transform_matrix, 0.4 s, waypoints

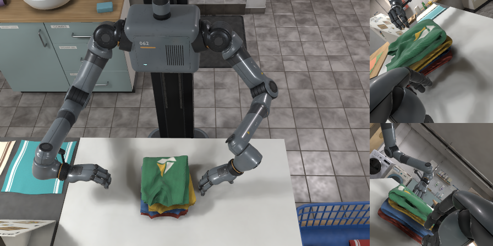R 581 -192 111, 2 57 -82, 3 82 57, 10, tips 16 33 123, 25 60 125, 6 60 124, -14 61 121. L 536 225 32, 0 -1 -100, -21 98 -1, 96, tips 17 13 122, 29 -106 123, 6 -107 125, -18 -107 121. Base. Camera 1189 177 1284, -60 -6 -80, -6 100 -3
right matrix: -0.999 0.033 0.019 0.581 0.038 0.824 0.565 -0.192 0.004 0.566 -0.825 0.111; gripper: 0.010; thumb: 0.016 0.033 0.123; index: 0.025 0.060 0.125; middle: 0.006 0.060 0.124; ring: -0.014 0.061 0.121
left matrix: -0.978 -0.211 0.002 0.536 -0.211 0.977 -0.011 0.225 0.000 -0.011 -1.000 0.032; gripper: 0.096; thumb: 0.017 0.013 0.122; index: 0.029 -0.106 0.123; middle: 0.006 -0.107 0.125; ring: -0.018 -0.107 0.121
base: 0.000 0.000 0.000

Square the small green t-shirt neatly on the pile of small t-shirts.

right matrix: -1.000 0.026 0.013 0.581 0.029 0.824 0.566 -0.193 0.004 0.566 -0.825 0.111
left matrix: -0.978 -0.210 0.005 0.536 -0.210 0.978 -0.010 0.223 -0.003 -0.011 -1.000 0.024; ring: -0.018 -0.106 0.121
base: 0.000 0.000 0.001
